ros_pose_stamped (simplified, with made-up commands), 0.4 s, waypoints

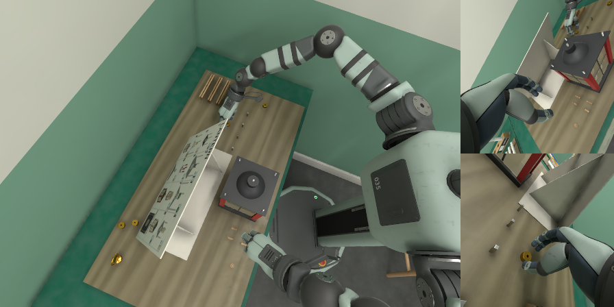R 537 -349 37, 0 0 -100, 56 83 0, 32, tips 13 17 105, 20 62 105, 5 61 105, -8 34 55. L 455 139 290, 1 0 -100, -78 63 0, 39, tips 13 -14 104, 20 -66 105, 6 -66 105, -8 -34 55. Base. Camera 572 147 880, -6 -38 -92, -100 -5 8
right_pose: {position: {x: 0.5368, y: -0.3487, z: 0.0367}, orientation: {x: -0.294, y: -0.956, z: -0.001, w: 0.002}}
right_gripper: {position: 0.0323}
right_thumb: {thumb_x: 0.0128, thumb_y: 0.0169, thumb_z: 0.1046}
right_index: {index_x: 0.0200, index_y: 0.0620, index_z: 0.1053}
right_middle: {middle_x: 0.0054, middle_y: 0.0615, middle_z: 0.1053}
right_ring: {ring_x: -0.0082, ring_y: 0.0336, ring_z: 0.0552}
left_pose: {position: {x: 0.4549, y: 0.1392, z: 0.2901}, orientation: {x: -0.429, y: 0.903, z: 0.000, w: 0.003}}
left_gripper: {position: 0.0392}
left_thumb: {thumb_x: 0.0127, thumb_y: -0.0138, thumb_z: 0.1043}
left_index: {index_x: 0.0201, index_y: -0.0656, index_z: 0.1053}
left_middle: {middle_x: 0.0056, middle_y: -0.0656, middle_z: 0.1054}
left_ring: {ring_x: -0.0084, ring_y: -0.0337, ring_z: 0.0554}
base: {forward: 0.0000, left: 0.0000, turn_left: 0.000}

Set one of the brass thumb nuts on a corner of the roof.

right_pose: {position: {x: 0.5357, y: -0.3489, z: 0.0218}, orientation: {x: -0.294, y: -0.956, z: -0.001, w: 0.002}}
right_gripper: {position: 0.0194}
right_thumb: {thumb_x: 0.0129, thumb_y: 0.0232, thumb_z: 0.1047}
right_index: {index_x: 0.0200, index_y: 0.0544, index_z: 0.1053}
right_middle: {middle_x: 0.0054, middle_y: 0.0538, middle_z: 0.1053}
right_ring: {ring_x: -0.0082, ring_y: 0.0336, ring_z: 0.0553}
left_pose: {position: {x: 0.4550, y: 0.1390, z: 0.2901}, orientation: {x: -0.429, y: 0.903, z: 0.000, w: 0.003}}
left_gripper: {position: 0.0394}
left_thumb: {thumb_x: 0.0125, thumb_y: -0.0140, thumb_z: 0.1042}
left_index: {index_x: 0.0206, index_y: -0.0656, index_z: 0.1048}
left_middle: {middle_x: 0.0057, middle_y: -0.0657, middle_z: 0.1054}
left_ring: {ring_x: -0.0084, ring_y: -0.0340, ring_z: 0.0552}
base: {forward: -0.0001, left: 0.0000, turn_left: 0.000}
